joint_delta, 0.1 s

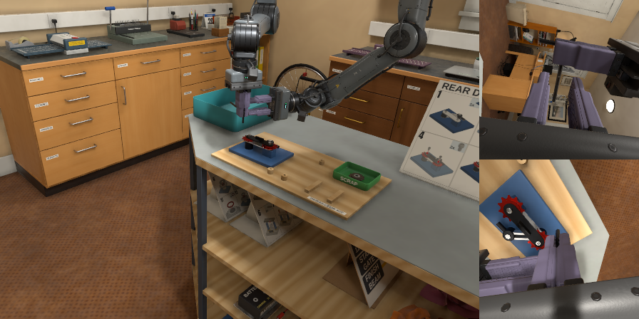R joints 10 -6 -26 82 -13 -94 154, 441 -24 1027, 0 0 -100, 91 -42 0, 4. L joints 10 11 -91 62 65 9 -51, 388 -35 1029, 91 -42 1, -1 0 100, 27. Torso joints 727. Base. Camera 1254 641 1409, -69 -56 -46, -65 76 4

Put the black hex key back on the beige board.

R500500500500500500500496 L504495504494494499502500 B500500500
